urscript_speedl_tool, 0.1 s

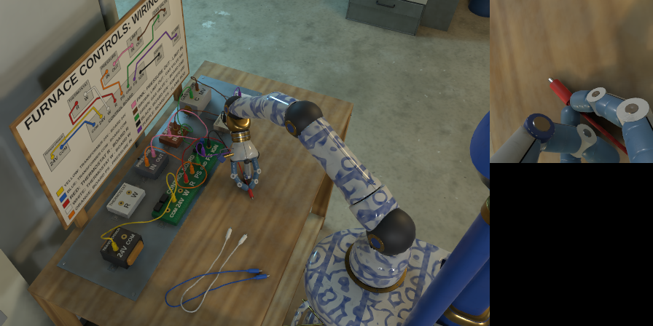R 21 1213 900, 16 76 -63, -18 65 74, 14, tips 0 28 102, 8 3 144, -7 3 142. Base. Camera 2071, 1 77 63, 100 -1 0

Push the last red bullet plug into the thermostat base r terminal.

speedl(in_tool([0.015, -0.057, -0.127, -0.23, 0.22, -0.07]), a=5)
rq_move(255)
set_thumb([0.000, 0.000, 0.000])
set_index([0.000, 0.000, 0.000])
set_middle([0.000, 0.000, 0.000])
set_base([0.000, 0.000, 0.00])
